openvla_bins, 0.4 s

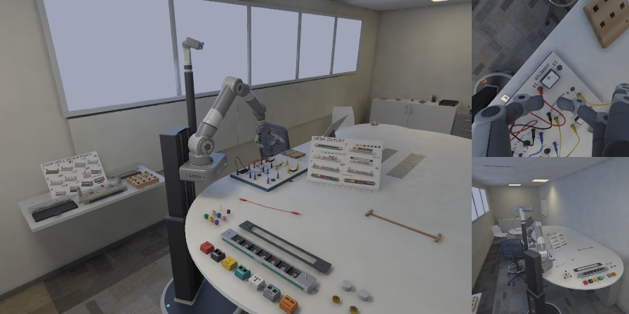R 230 -80 2085, 25 91 32, 97 -20 -16, 20, tips 0 -23 158, 30 120 161, 0 21 160, -30 125 157. Base. Camera 798, -2 -94 -35

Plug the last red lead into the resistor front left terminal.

115 98 66 131 113 133 34 128 128 128 128 128 128 128 128 128 128 128 128 128 128 128
